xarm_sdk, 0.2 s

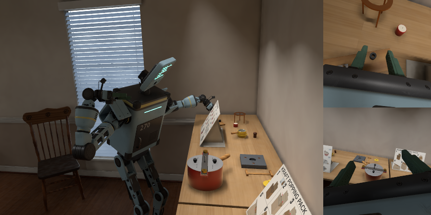R 254 -320 525, 81 59 -7, 57 -74 35, 110. L 160 872 105, 65 36 -67, 50 -87 1, 45. Base. Camera 1321 -1230 838, -64 72 -27, 75 65 -5
right.set_servo_cartesian([254.5, -320.3, 525.2, 101.4, -69.1, 115.2])
right.set_gripper_position(850)
left.set_servo_cartesian([160.5, 871.8, 104.7, 178.9, -48.2, 30.8])
left.set_gripper_position(344)
base.move(0.0, 0.0, 0.0)

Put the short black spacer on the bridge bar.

right.set_servo_cartesian([254.6, -320.4, 524.8, 101.5, -69.1, 115.2])
left.set_servo_cartesian([160.9, 870.9, 73.8, 178.9, -48.1, 30.8])
base.move(0.2, -0.1, 0.0)
